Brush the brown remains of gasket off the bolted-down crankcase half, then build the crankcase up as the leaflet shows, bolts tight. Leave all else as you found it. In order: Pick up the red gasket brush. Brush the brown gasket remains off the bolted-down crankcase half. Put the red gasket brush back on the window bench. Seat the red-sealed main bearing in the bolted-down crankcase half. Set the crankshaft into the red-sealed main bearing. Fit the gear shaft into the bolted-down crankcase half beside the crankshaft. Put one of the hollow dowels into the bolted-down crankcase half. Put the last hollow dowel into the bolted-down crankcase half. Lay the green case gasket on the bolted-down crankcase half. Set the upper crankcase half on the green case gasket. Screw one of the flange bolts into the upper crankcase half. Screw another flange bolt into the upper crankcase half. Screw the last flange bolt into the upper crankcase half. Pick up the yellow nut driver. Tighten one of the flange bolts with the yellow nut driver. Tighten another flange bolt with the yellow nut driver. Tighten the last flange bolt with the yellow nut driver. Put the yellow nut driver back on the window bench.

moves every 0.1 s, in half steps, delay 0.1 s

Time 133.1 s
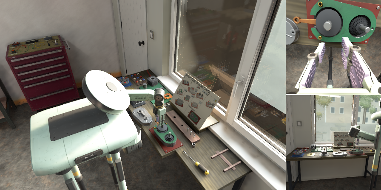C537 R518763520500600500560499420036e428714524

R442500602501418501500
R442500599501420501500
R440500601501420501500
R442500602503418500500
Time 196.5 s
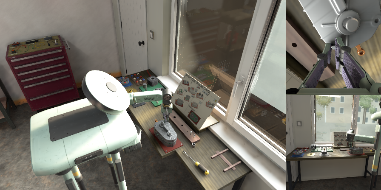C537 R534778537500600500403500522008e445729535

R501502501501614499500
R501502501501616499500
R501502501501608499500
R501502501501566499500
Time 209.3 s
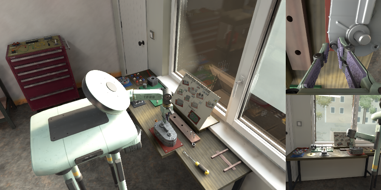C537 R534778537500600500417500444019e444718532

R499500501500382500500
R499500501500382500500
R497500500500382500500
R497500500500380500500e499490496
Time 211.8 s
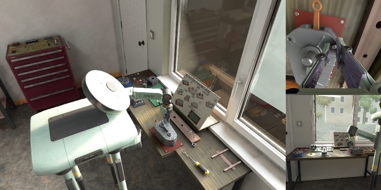C537 R534778537500600500588500548009e443711530

R500500500500618500497e501536510
R500500500500618500500
R500500500500618500500
R501500501500620500500
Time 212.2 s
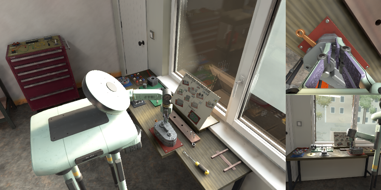C537 R534778537500600500593500463008e443718532

R501500501500618500500
R501500501500618500500
R501500501500618500500
R501500501500618500500
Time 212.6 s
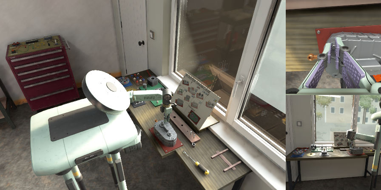C537 R534778537500600500528500404007e444724533

R501500501500616500500
R501500501500616500500e504526504
R500500500500618500500
R500500500500616500500
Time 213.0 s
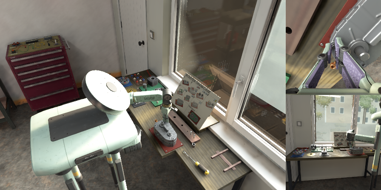C537 R534778537500600500442500418007e445729534

R500500500500618500500e503498500
R500500500500620500500e497480497
R500500500500616500500
R500500500500618500500
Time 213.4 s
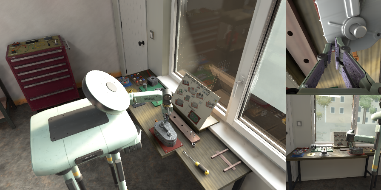C537 R534778537500600500400500493007e445729534

R500500500500620500500
R500500500500618500500
R500500500500602500500
R500500500500520500500e496468496
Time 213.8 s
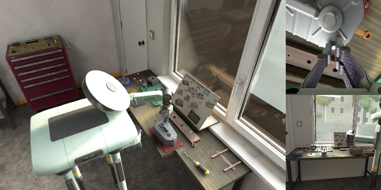C537 R534778537500600500433500574007e445732535

R501498501500434500512
R501498501500394500500
R501498501500384500500
R498500504501382501500
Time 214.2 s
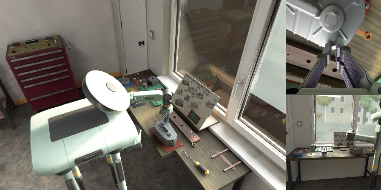C537 R535778536500600499417501556011e444726534

R497500503501384501500
R499500501500386500500
R500500500500386500500
R499500501500386500500
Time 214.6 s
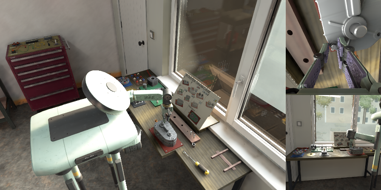C537 R534778537500600500404500471019e444721533

R500500500500388500500
R499500501500384500500
R499500501500384500500
R497500500500388500500
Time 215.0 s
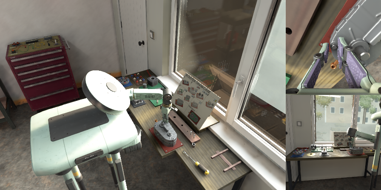C537 R534778537500600500461500408019e444715532

R499498499500386500500
R500500500500386500500e500490497
R500500500500388500500e497500500
R500500500500386500500e500500500
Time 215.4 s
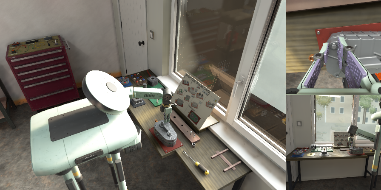C537 R534778537500600500544500410019e444710530

R499500499500384500500e497502500
R499500499500388500500
R499500499500386500500e499506501
R500500497501386501500e500508503
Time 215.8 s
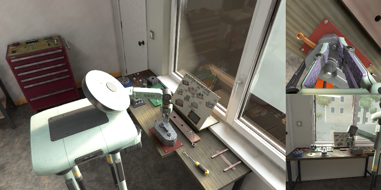C537 R534778537500600499597500475019e444709529

R501500499500386500500e503498500
R501498499500386500500e501502501
R500500500500392500500
R500502500500434500500
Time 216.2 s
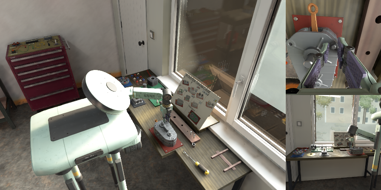C537 R534778537500600500582500558019e444710530

R500500500500478500500
hold
R500500500
R500500500500492500489
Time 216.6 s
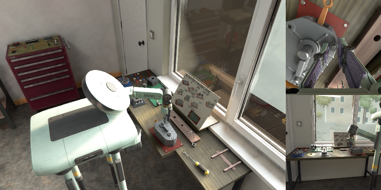C537 R534778537500600500561500579019e444708529

R501500499500452500500e503492497
R500500497500424500500
R499500499500484500500
R499500499500566500500
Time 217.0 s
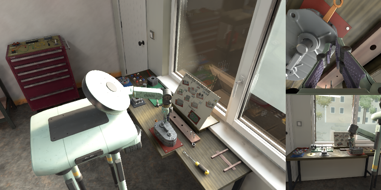C537 R534778537500600500534500594009e444706529

R499500501500604500500
R499500501500612500497
R499500501500610500500
R499500501500612500500e499540511
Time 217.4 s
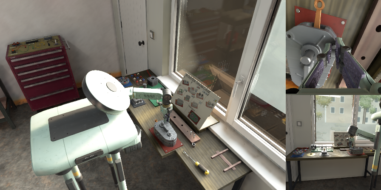C537 R534778537500600500583500556008e444711530

R499500501500610500500
R499500501500610500500
R499500501500610500500
R499500501500614500500
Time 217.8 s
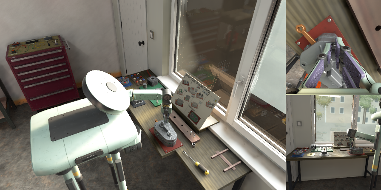C537 R534778537500600500597500475008e443718532

R501500501500614500500
R501500501500608500500
R501500501500610500500
R501500501500612500500
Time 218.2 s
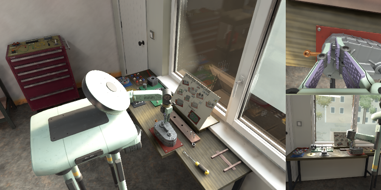C537 R534778537500600500546500411008e444723533

R501500501500610500500
R501500501500612500500
R501500501500612500500
R500500500500610500500
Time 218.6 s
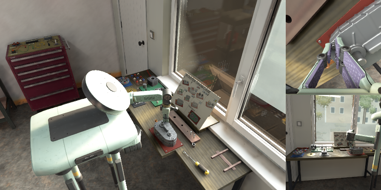C537 R534778537500600500463500407008e444727534

R501500499500614500500
R501500499500612500500
R501500499500612500500e499488499
R500502500500610500500
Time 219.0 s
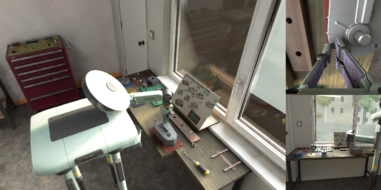C537 R534778537500600500406500466008e445731535

R500502500500608500500
R500502500500610500500
R500502500500612500500
R499502499500612500500
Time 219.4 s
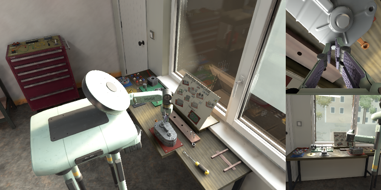C537 R534778537500600500411500546008e445731535

R499502499500610500500
R499502499500606500500
R499502499500566500500
R500502500499524501500
